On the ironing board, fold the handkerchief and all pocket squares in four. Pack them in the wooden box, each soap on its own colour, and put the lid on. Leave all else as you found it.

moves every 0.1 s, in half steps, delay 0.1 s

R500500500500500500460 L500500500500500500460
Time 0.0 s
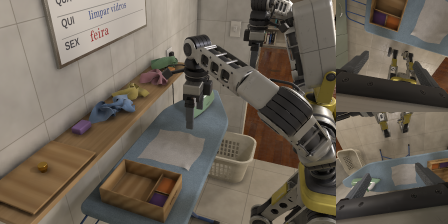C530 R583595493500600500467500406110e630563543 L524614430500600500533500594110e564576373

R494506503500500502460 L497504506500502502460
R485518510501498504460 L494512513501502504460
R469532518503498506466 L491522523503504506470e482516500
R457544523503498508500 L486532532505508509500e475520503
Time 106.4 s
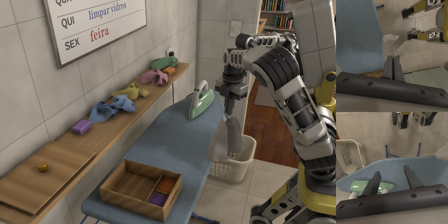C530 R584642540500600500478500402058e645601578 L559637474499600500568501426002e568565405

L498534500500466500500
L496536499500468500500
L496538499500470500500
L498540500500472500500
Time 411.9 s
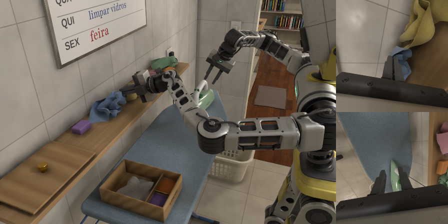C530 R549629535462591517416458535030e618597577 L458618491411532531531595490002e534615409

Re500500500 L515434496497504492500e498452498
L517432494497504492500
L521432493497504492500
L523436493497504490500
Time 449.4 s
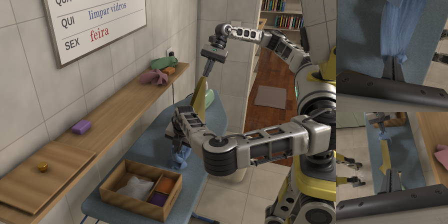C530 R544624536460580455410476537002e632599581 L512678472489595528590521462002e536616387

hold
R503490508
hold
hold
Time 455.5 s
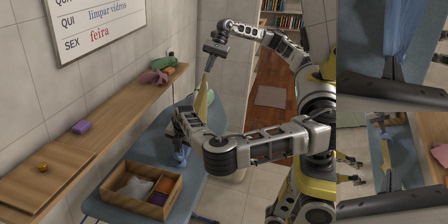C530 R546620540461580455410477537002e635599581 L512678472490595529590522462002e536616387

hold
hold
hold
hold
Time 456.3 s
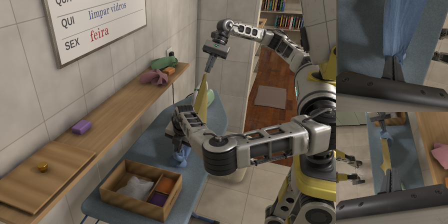C530 R546621540461581455409475534002e634599581 L512678472490595528588522459002e536616387

R499510494520482505500 L500504488487522506500
R499512494522480503500 L501502490487524508500
R499514492524480503500 L499498492487526508500
R499516490524478505500e485484494 L501496492487526506500
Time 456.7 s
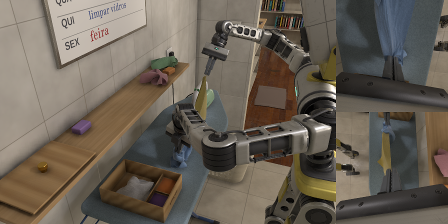C530 R546624538465586462406469518002e631598581 L512677471489597523580523444002e536613389

R499516490524478505500e485486494 L503494494487526506500
R499516492522478503500 L503492496489526507500
R501518494520478501500 L502492498491526507500
R501518494522478503500 L502492498491526507500
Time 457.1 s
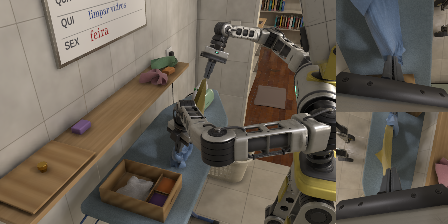C530 R546627536468590472406465497002e627596580 L512676469488598517566521428002e535611391

R501518494522480503500 L502490498489526507500
R502516498520480501500 L502488498489524507500
R502516500518478498500 L501490496489524505500
R502516500518478498500 L501490496492524503500
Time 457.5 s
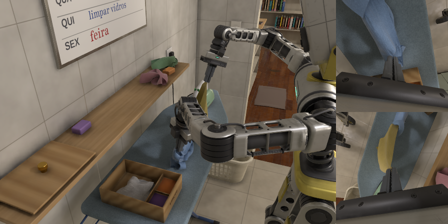C530 R546631535470594481409467477002e624595579 L513674469486598512550518415002e535609392

R504516501519478496500 L501490496492524503500
R506516503519478494500 L502488498490524503500
R504516503517478494500e490496497 L502488498488524502500e498482512
R503516504517478494500 L503490496488524502500
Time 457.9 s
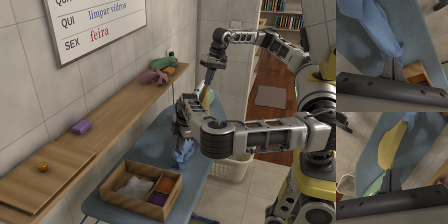C530 R547634535476596490413474457002e621595577 L513672468485599508533512406002e534607394

R504514503519478492500 L501488496490524503500
R506514503519478492500 L503488496490524503500
R506514503517478492500 L501488496490524503500
R505516505517478490500 L503488496488524502500
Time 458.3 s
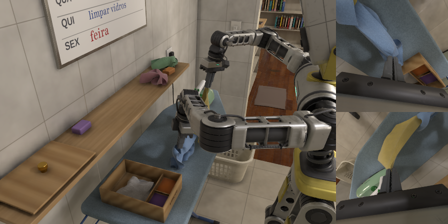C530 R548638536482598500421485440002e617594576 L513669467484599502515504401002e534604396

R503514506517478490500 L501486494488524500500
R503514504517476490500 L501486496488524500500
R505514505519476490500 L501486496488524502500
R505514507519478490500 L501486496488526502500
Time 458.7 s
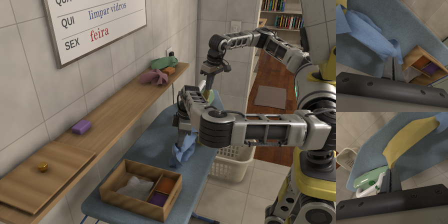C530 R549640537487599509430497428002e613593574 L514667466483598497499497400002e534602398

R505512507517478490500 L501486494488526500500
R505512507517478490500 L501486494490524501500
R505512507517478492500 L499486496490522501500
R505510507515480492500 L499488496490520501500
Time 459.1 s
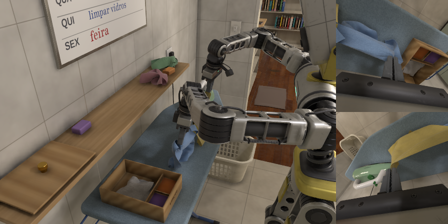C530 R550644539493597522446515417002e610592572 L514663465480598491478487403002e534600399

R505508507511486493500 L501490496492516501500e501486506
R503506504507490495500 L500494498494510501500e501486504
R502502502504494499500 L500496500
L500500500500502500500
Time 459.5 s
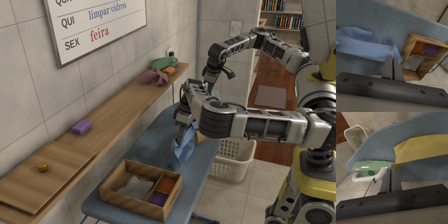C530 R551646540494595530457524413002e608592571 L514661464478597488466481408002e535597400

L500500500
hold
hold
hold
R502500502
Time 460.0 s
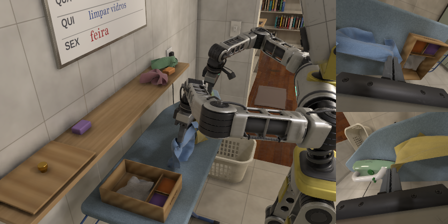C530 R551646540494595530458525413002e608592571 L514661465478597488466481408002e535597400

R503498506
R505498511
R505498511
R505498511
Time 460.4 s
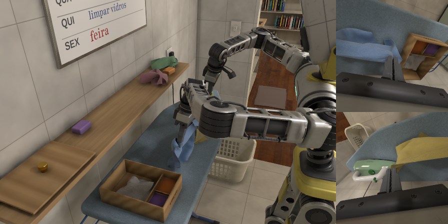C530 R552645541494595530458525413002e609592572 L514661465478597488466481408002e535597400

R505498511
R507498511
R507498511
R506498513
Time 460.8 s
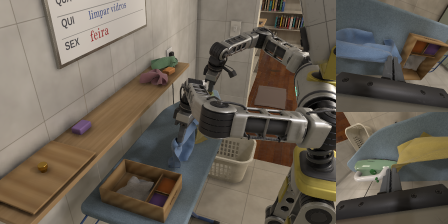C530 R553645543494595530458525413002e611592573 L514661465478597488465481408002e535597400

R504498513
R504498513
R506496513
R506496513
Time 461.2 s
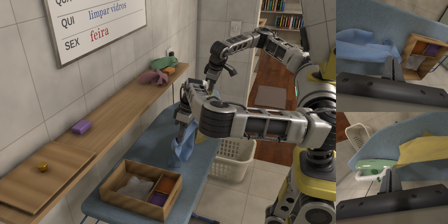C530 R553645546494595530458524413003e613593574 L514661465478597489465482408002e535597400

R506498513
R506498513
R506498513
R506498513
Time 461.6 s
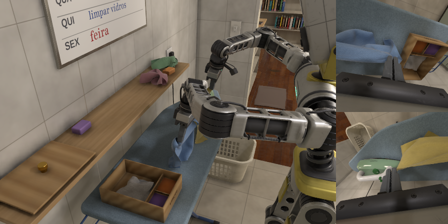C530 R554644547494595530458524413002e615593575 L514661465478597489465481408002e535597400

R506496515
R506496515
R508496515
R506498513
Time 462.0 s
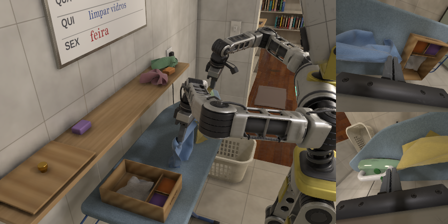C530 R556644549493595529458524412002e617593576 L514661465478597490465482408002e535597400

hold
hold
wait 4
R505498511
R506498515
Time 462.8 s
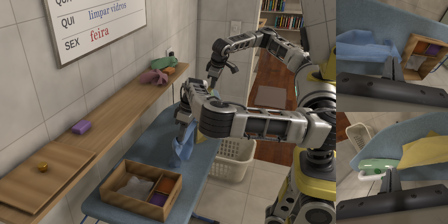C530 R556644550493595529458524412002e618593576 L514660466478597490465483408002e535597400

R508496517
R508496517
R510496519
R509496521
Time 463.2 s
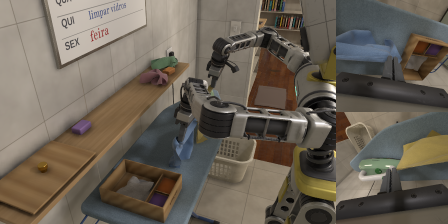C530 R557643551493596529458523412002e620593577 L515660466479597490465483408002e535597400

R509496521
R509496521
R511496524e512492502
R511496526
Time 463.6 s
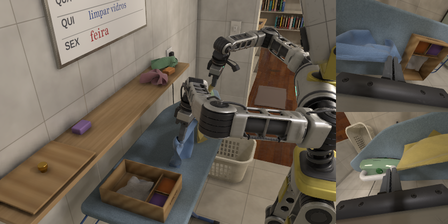C530 R557643553493596528459523412002e622594577 L515660467479597491464484408002e535597400

R513496526
R513496526
R512496528
R510496528
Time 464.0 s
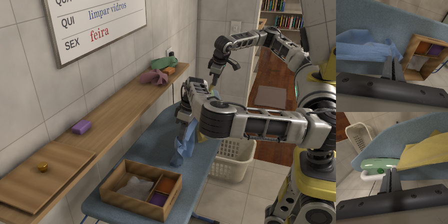C530 R558642555492596527459522412002e624593578 L515660467479597492464485408004e535597400

R511496526
R509496523509504495490
hold
hold
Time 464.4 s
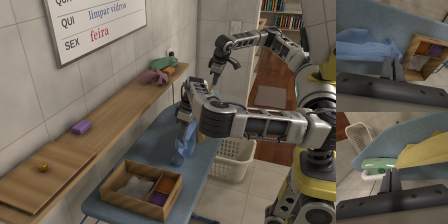C530 R559642556492596527459522411002e625593578 L515660468479598493463485408006e535597400

hold
R510498519
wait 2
R508498517506504497500
R503496508506508499500 L487508476491494505500
R498494498506512501500 L487508476493492505500
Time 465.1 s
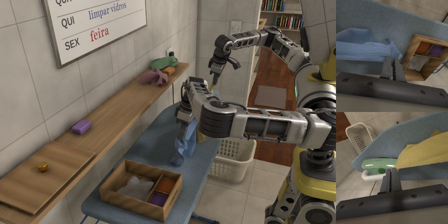C530 R559642556492596527458521412002e625593578 L515660468479598493464485408006e535597400

R490490483503518504500 L487508478496490503500
R484488470503522508500 L488508480498488502500
R479484461501526510500 L490506485502488502500
R478480453498526512500 L493504491504488503500
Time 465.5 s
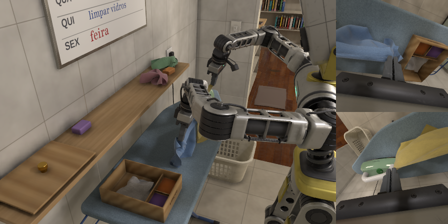C530 R556640549490596527446518418001e620592577 L514660466479598493469487406002e535598399

R476478450496526512500 L499502496506488503500
R476476450496526514500 L502500502508490503500
R478474455496526516500 L501498504510490501500
R481472459494526515500 L499498504512490502500
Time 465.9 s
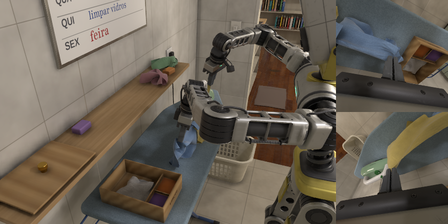C530 R550635539486595527430509430001e613589573 L514661466478597497477492403002e535598396

R483470463492524517500 L501496506514492502500
R484468468492522517500e492476487 L503496508516492500500
R486464472492522517500e495476489 L503494508518492500500
R484460472491522519500 L503494506518492502500
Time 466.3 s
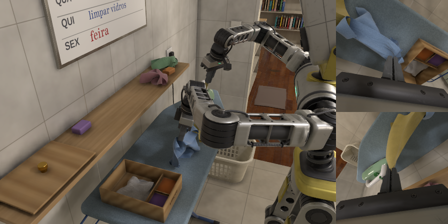C530 R547628531479595525418496444001e609585569 L514660467477597506484502401002e535599393

R485458474491522519500 L503492506516492502500
R487454476491522519500 L503488510516492500500
R487452478491520521500 L503486510518492500500
R487452478493520521500 L505486509518492500500
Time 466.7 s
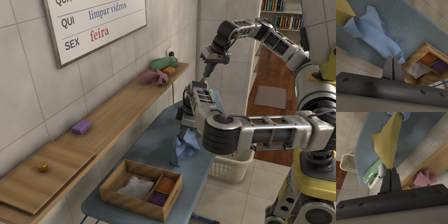C530 R543619526469592523411480459001e608581567 L515658469476596517490515402002e536600388

R489450478493520519500 L505486511518492500500
R487448478491520519500 L505486511518492500500
R486446480491520521500 L505484511518494500500
R486446480491520521500 L505482511520494501500
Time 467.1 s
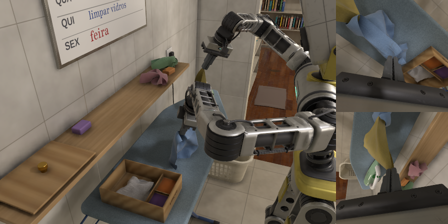C530 R540607521459588523410465474001e607576564 L516655471474592528495528404002e537601384

R488446480493520521500 L505484511518492500500
R486446480493518521500 L505484511518492498500
R487446478493516523500 L504482513520494499500
R487446478493516525500 L502480512521494497500
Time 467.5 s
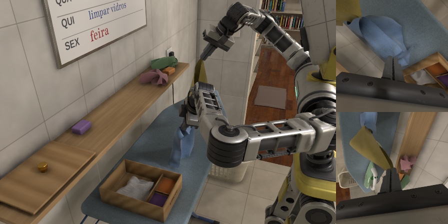C530 R538597517450583525414451488001e606571560 L517651473473588538500540408002e538603380

R487444478493516525500 L504480513519494494500e506496485
R485442480493516525500e503470478 L504478513519494494500e506498487
R485442480493514525500 L506476513519494494500
R486440480493514525500 L506474513521494493500
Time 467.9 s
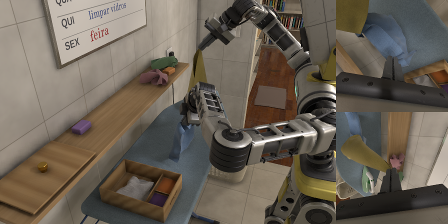C530 R534583512437572528425434502001e606566555 L518646476474582551507554416002e539603377

R486438480493514525500 L504474513521494493500
R486438480495514526500 L504472515519494492500
R488442482495514524500 L506474513519494492500
R490446485495512522500 L504474513517494494500
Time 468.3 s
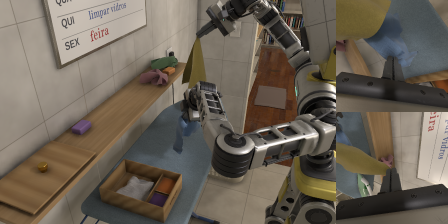C530 R531570508427561532440421513001e606560550 L519640479476575562514565426002e540604374

R492456487496508518500 L503480510513496496500
R495470491496506512500 L503486508508498497500
R497484496
R498496498500500502500 L500498500502500500500
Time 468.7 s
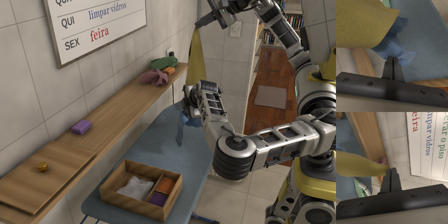C530 R530561505423554535450416519001e605557545 L520636481476570567518571432002e540605373

hold
hold
hold
hold
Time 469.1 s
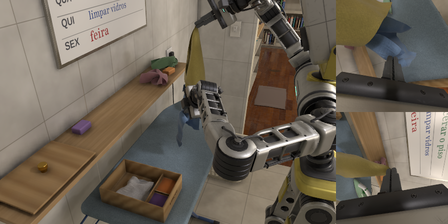C530 R530561505423553535450415519001e605556545 L520636481476570568518571432002e540605373

hold
hold
hold
hold
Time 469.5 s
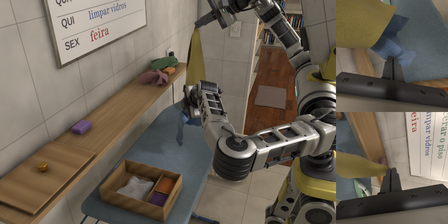C530 R530561505423553535450415519001e605556545 L520636481476570567518571432002e540605373

hold
hold
hold
hold
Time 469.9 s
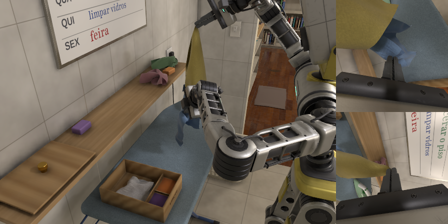C530 R530561505423553535450415519001e605556545 L520636481476570567518571432002e540605373

hold
hold
hold
hold
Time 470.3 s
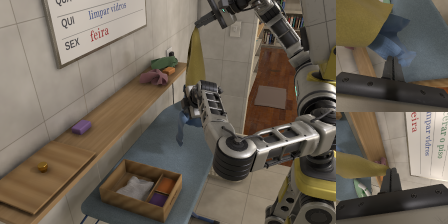C530 R530561505423553535450415519001e605556545 L520636481476570567518571432002e540605373

hold
hold
hold
hold
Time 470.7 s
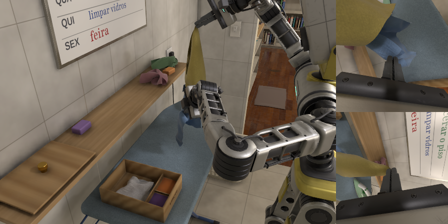C530 R530561505423553535450415519001e605556545 L520636481476570567518571432002e540605373

hold
hold
hold
hold
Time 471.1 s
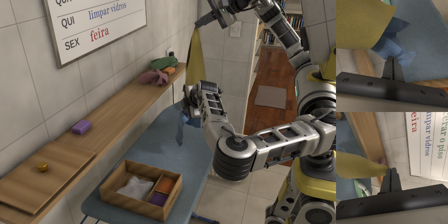C530 R530561505423553535450415519001e605556545 L520636481476570567518571432002e540605373

hold
hold
hold
hold
